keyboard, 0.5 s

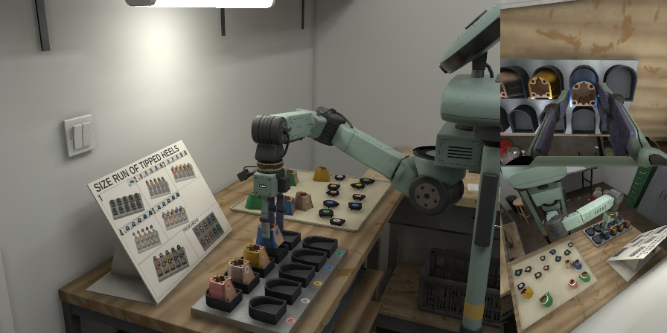R 41 501 1151, 0 100 0, 45 0 89, 45. Base. Camera 1451, -1 29 96, 100 2 0

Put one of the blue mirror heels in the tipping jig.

> f22 w1 x12
